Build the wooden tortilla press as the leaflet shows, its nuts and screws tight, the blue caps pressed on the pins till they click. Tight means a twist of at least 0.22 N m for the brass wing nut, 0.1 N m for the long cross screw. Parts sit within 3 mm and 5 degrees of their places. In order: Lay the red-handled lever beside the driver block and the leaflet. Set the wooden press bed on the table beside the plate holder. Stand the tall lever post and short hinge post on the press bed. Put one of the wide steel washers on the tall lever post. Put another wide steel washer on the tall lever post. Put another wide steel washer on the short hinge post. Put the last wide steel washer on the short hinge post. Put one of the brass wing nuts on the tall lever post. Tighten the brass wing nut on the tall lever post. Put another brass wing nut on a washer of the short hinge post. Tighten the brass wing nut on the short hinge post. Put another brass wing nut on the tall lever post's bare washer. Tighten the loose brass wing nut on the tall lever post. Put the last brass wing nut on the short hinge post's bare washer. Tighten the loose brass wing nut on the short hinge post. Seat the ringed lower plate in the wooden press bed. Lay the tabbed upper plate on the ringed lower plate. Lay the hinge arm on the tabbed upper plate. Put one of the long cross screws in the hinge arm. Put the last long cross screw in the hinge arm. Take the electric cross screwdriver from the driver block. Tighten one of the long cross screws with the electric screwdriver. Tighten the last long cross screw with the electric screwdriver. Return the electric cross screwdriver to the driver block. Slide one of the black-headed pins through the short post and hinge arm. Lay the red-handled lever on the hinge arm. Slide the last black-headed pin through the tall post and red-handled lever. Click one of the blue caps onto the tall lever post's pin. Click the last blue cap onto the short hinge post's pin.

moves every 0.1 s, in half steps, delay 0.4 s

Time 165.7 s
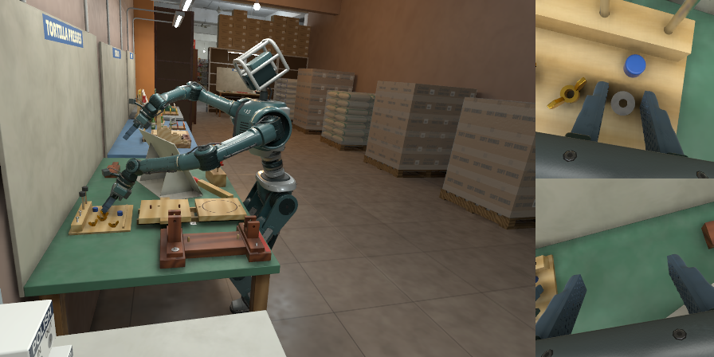C517 R341583644437576483474500597082e401529723 L346644571446582481468500595033e447580570

L499502502
L499502502501502498485
hold
hold
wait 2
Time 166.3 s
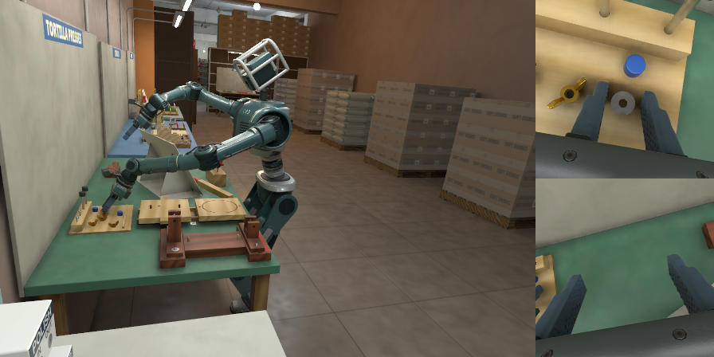C517 R341583644437576483474500597082e401529723 L346644571446582482468500595033e447580570

L500496500
L501486498500500500496
L501466498
L500454500
L500454500
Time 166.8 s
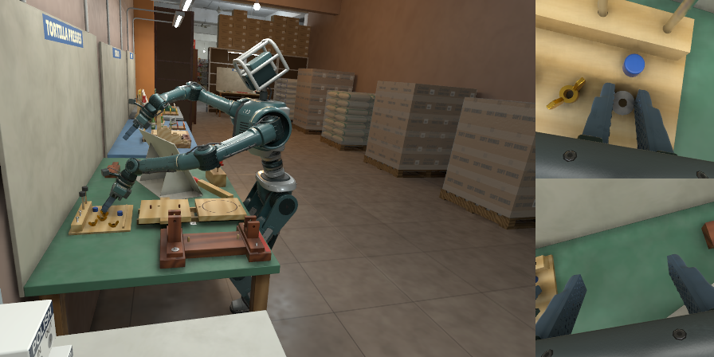C517 R341583644437576483474500597082e401529723 L346644572447583482469500595021e447580570

L500464500
L500480500
L498492499
hold
